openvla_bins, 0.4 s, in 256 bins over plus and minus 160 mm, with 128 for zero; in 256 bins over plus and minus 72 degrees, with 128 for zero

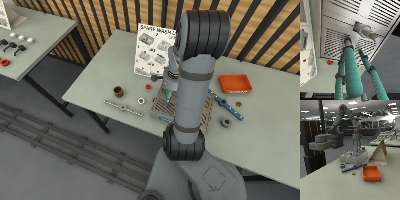R 106 -15 780, 0 49 87, 63 67 -38, 66. Base. Camera 1580, 0 -49 -87

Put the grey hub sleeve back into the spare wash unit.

129 112 99 128 128 128 132 128 128 128
